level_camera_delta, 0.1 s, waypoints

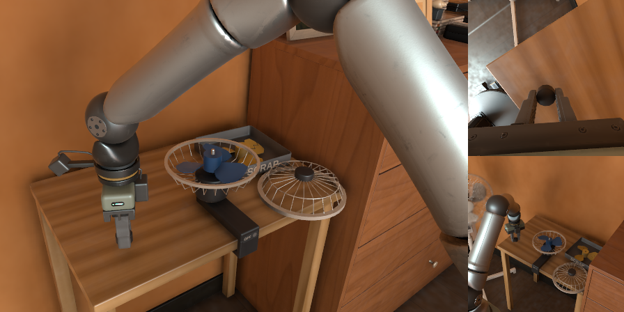R -165 471 537, 0 100 0, -20 0 98, 28. Camera 521, 3 49 87, 100 -6 0

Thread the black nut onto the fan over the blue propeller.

R533432538500458500472
